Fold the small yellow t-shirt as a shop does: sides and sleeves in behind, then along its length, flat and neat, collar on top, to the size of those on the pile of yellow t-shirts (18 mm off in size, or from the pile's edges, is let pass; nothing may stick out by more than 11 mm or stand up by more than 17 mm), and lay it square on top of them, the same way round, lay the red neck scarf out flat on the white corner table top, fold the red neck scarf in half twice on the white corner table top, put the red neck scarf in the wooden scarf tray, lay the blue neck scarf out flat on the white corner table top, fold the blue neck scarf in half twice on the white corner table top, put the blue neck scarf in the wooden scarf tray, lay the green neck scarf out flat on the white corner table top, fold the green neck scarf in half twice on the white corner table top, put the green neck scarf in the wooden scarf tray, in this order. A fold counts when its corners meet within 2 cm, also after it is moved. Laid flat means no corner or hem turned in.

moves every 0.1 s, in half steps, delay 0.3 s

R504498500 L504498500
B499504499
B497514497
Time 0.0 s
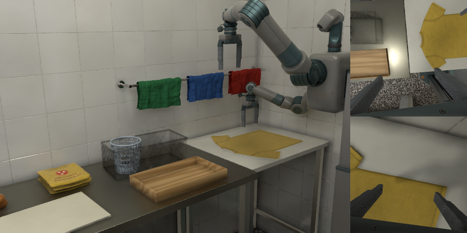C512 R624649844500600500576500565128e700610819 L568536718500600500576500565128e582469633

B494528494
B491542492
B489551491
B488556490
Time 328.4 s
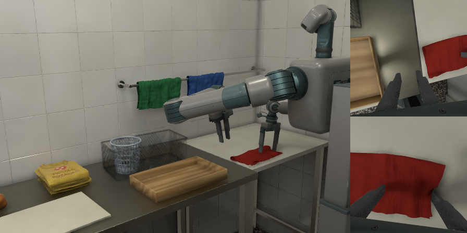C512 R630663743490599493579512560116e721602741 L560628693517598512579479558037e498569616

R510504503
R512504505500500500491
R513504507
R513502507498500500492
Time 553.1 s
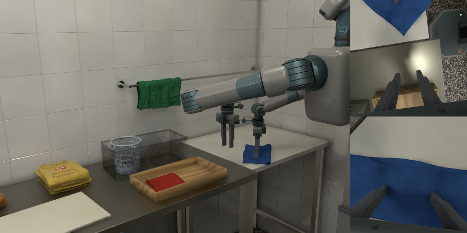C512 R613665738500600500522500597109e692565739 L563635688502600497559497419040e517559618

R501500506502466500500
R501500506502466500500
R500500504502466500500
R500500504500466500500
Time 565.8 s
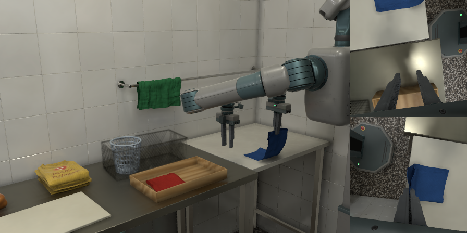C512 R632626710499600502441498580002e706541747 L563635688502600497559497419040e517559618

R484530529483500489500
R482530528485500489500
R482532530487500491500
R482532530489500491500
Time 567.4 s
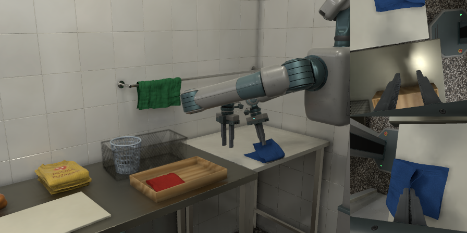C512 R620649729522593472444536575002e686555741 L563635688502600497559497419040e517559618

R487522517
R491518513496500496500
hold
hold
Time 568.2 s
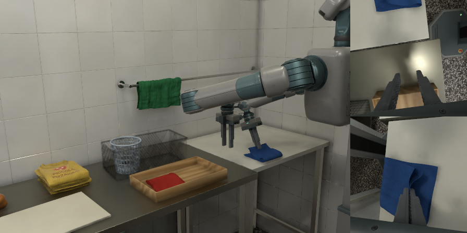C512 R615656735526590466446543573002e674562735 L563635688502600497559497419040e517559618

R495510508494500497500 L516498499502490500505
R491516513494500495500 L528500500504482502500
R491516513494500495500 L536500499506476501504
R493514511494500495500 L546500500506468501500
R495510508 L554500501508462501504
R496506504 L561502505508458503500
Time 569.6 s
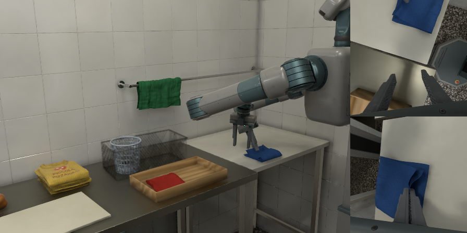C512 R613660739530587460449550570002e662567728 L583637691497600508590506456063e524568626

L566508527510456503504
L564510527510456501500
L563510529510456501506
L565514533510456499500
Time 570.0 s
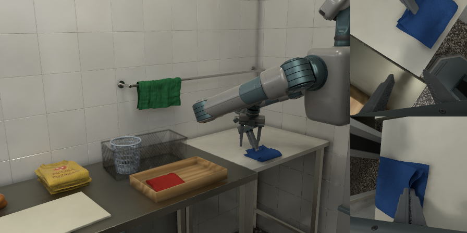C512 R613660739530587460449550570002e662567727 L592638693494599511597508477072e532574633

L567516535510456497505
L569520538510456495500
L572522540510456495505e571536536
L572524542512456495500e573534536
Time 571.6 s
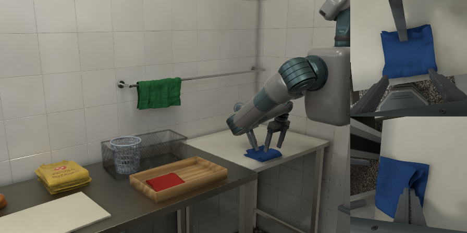C512 R613660739530587460448550570002e662567728 L630651716486597520581500559100e572594652

hold
hold
R502496496 L498498496
R501496494
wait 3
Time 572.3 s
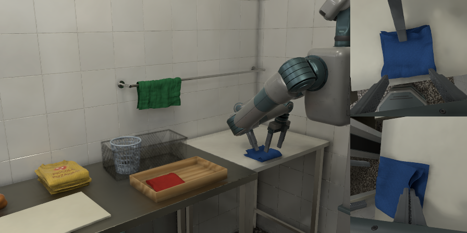C512 R613660739530587460448550570002e662567727 L630651717486597520581500559100e572594652

R502498496 L498512500
R501498494 L496524502
L494536504
L495540506
R502498496 L496538504
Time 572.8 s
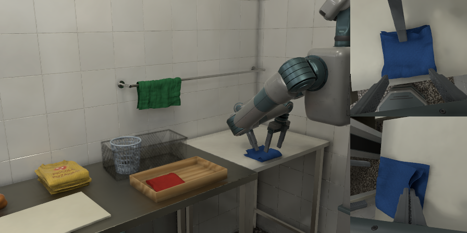C512 R613660738530587460448550570002e662567728 L630651717486597520581500559100e572594652

L498536500e504506496
L500530498500500500500
L500526498
L500520498
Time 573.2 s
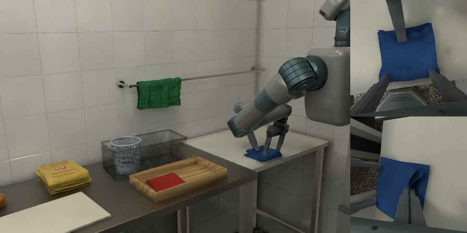C512 R613660738530587460448550570002e662567728 L629657718486597520581500559100e573596650

L500512498
L500506498
L500502498
hold
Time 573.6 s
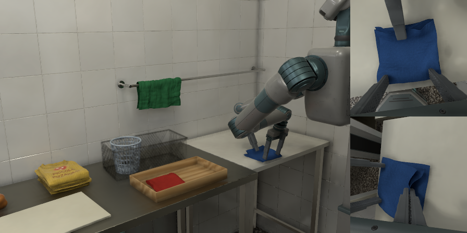C512 R613660738530587460449550570002e662567728 L629662718486597520581500559100e574597650

hold
hold
R502494496500500500510
R502492496500500500520
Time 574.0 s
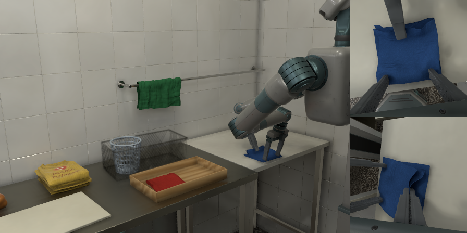C512 R613660738530587460448550570002e662567728 L629663718486597520581500559100e574597649

R502490498
R502490498500500500508
R500486498
R498482500500500500504
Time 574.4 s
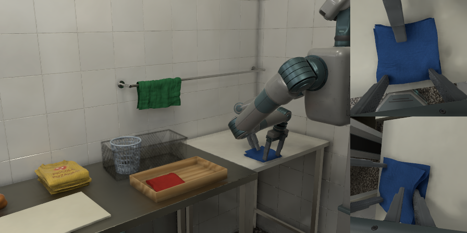C512 R613660738530587460448550570022e662567728 L629663718486597520581500559100e574598649

R496474504
R495468506
R493462509 L500492498
R493458509500500500506 L500484498
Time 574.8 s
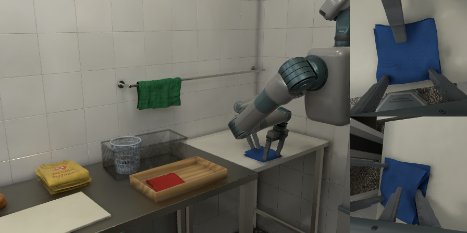C512 R613658738530587460448550570034e663566728 L629663718486597520581500559100e574598649

R496452502 L500474498
R502452496e505470514 L500464496
R503462494 L502452496
L503446494
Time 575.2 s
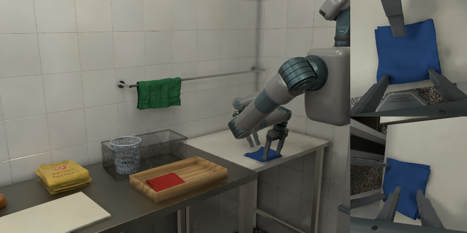C512 R611652740529587460448550570040e662563729 L629662718486597520581500559100e574597650

L503446494
L503454494
hold
L500484496
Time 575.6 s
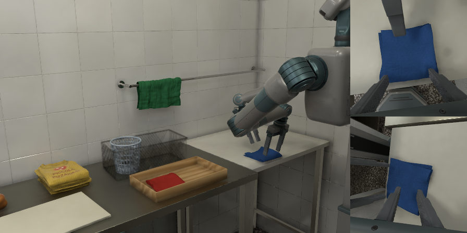C512 R612647740529587460448550570040e664559732 L629655718486597520581500559100e573595651

hold
hold
hold
R508492503502500502500
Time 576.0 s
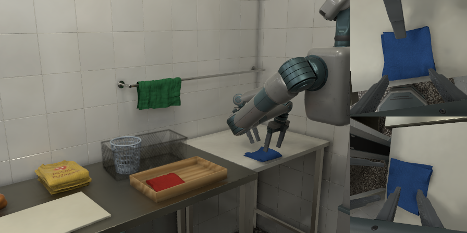C512 R612647740530587460448550570040e664559732 L629651717486597520581500559100e572594652

R515486511504500504500
R524476524508500505500
R535468535513500507500
R546462546515500511500
R557458555517500513500
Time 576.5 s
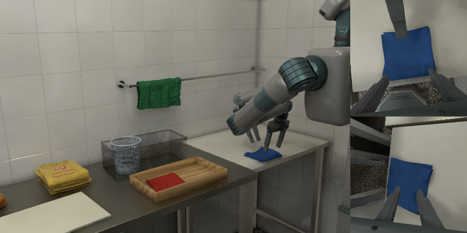C512 R612646741529587461448549570040e666558733 L629650717486597520581500559100e572594652

R567460561519500514500
R573464562521500516500e608458539
R579470562521500516500 L498496502
R581472559521500516500 L495496506498500498496
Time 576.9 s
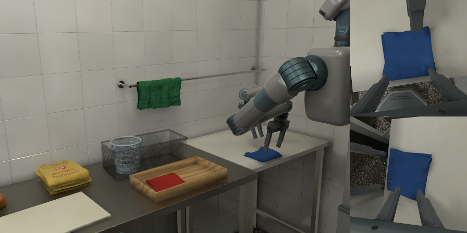C512 R619641748525591468446541574040e678553739 L629650717486597520581500559100e572594652

R585476553521500516500 L489496513494500495500
R584478549521500516500 L483498517491500493495
R584484543519500514500 L478498524489500491500e493478515
R580486539517500513500 L476500528487500491497
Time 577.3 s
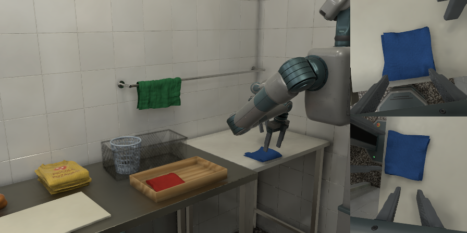C512 R629637757517596478443528577040e697546745 L629650717486597520581500559100e572593652

R573490532515500511500e588484497 L473498532485500489500
R562492525513500509500 L473502532485500489500
R550494518511500507500 L474508530487500489500
R535496511508500505500 L476514526487500489496
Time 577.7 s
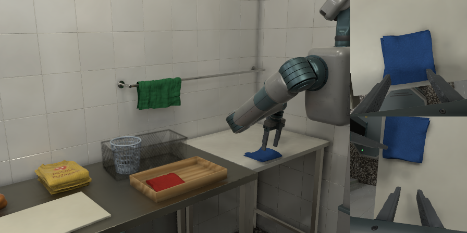C512 R645634766508599490441512580040e717543747 L626650722490599514581500559089e571591654

R523496506 L480518522489500491500
L485518517491500493500
L489516513
L491516509496500496500
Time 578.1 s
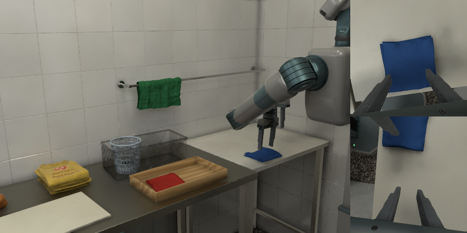C512 R654633770503600497441504580040e729541746 L622652727496600505581500559085e572588656

L494522504
L496532500
L500538498
L500540496
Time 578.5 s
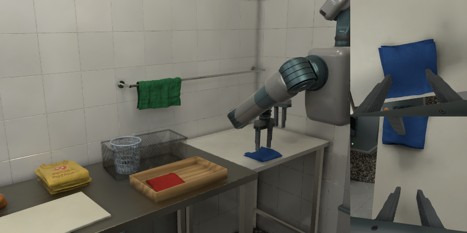C512 R655633771502600498441503580040e730540745 L620655730499600501581500559085e574587658

L500534496
L500526496
L500516496
L500510498
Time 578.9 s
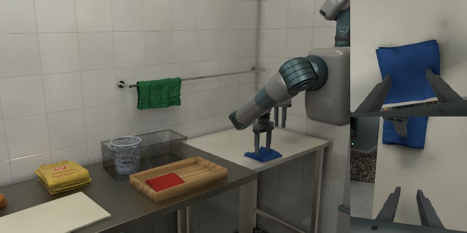C512 R655633771502600498441503580040e730540745 L620660730500600500581500559085e575589657

hold
hold
hold
hold
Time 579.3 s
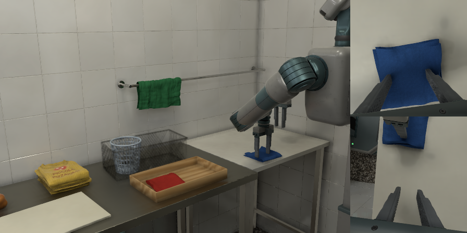C512 R655633771502600498441503580040e730540745 L620664730500600500581500559085e577590657

hold
hold
R498498498
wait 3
R500498496
hold
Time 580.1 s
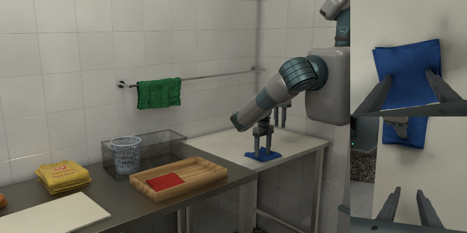C512 R655633771502600497441503580040e730540745 L620665730500600500581500559085e577591657

hold
L500498498500506500500
L498498498500510500500
L498498498500518500500
L498498498500526500500
L498498498500536500500
L496498498500542500500
L496498496500546500500
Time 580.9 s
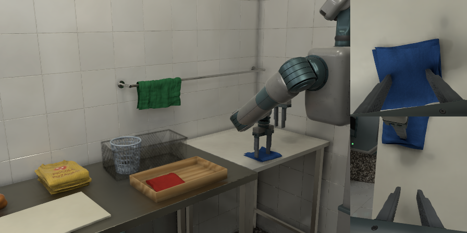C512 R655633771502600498441503580040e730541745 L620665731500600500583500555085e577590657

L494498497502546500500e489482509
L496498496502548500500
L494498497500548500500
L494498497500548500500
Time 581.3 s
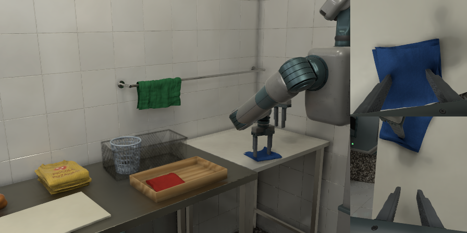C512 R655633771502600498441503580040e730541745 L619665731500600500593500537085e576589658

L496498496500548500500
L494498495500548500500
L494498495500548500500
L494498495500548500500
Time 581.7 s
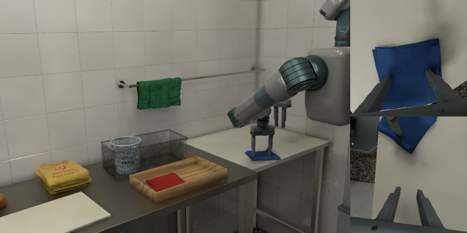C512 R655633771502600498441503580040e730540745 L618665731500600500599500514085e573586658

L496498494500548500500
L493498493500548500500
L493498493500548500500
L493498491500548500500
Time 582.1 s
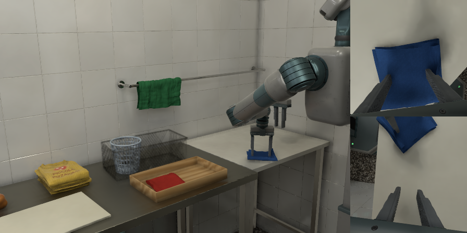C512 R655633771502600498441503580040e730540745 L617665730500600500599500484085e572585659

L491498491500546500500
L491498491500546500500
L489498491500546500500
L489498489500548500500e488484505
